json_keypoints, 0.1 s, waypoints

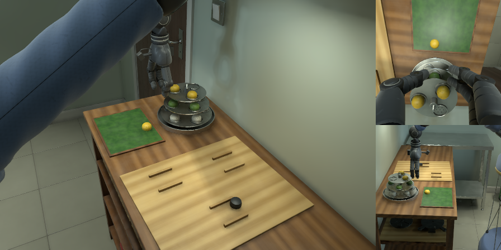R 860 19 163, 2 1 -100, 34 94 2, 43, tips 0 -33 176, 15 32 177, -15 33 178. Base. Camera 160 -738 710, 62 54 -57, 68 -74 3
{"arm": {"points": [857.5, 17.3, 282.9, 849.5, -10.9, 162.3, 870.9, 48.6, 163.5], "thumb": [0.0, -33.3, 176.2], "index": [15.2, 32.3, 177.5], "middle": [-15.2, 32.5, 177.8]}, "base": [0.0, 0.0, 0.000]}

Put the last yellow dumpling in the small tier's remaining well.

{"arm": {"points": [804.4, 23.6, 233.1, 801.1, -7.3, 112.8, 810.6, 56.3, 113.4], "thumb": [0.0, -34.3, 176.2], "index": [15.2, 32.4, 177.4], "middle": [-15.2, 32.7, 177.7]}, "base": [0.6, 0.4, 0.000]}
